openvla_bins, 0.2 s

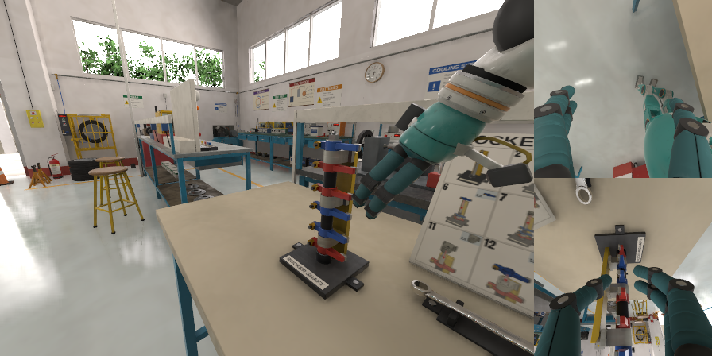R 166 35 305, -30 73 61, -80 15 -58, 30, tips 0 -24 145, 12 23 147, -12 23 147. L -366 -86 82, -1 97 26, 100 -1 8, 126, tips 0 75 145, 12 -74 147, -12 -74 147. Base. Head 5 15. Camera 282, 0 -97 -26

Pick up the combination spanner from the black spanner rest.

125 131 133 128 128 128 61 128 128 128 128 128 128 128 128 128 128 128 128 128 128 128 255 128 128 128 128 128 128 128 128 128 128 128 128 128 128
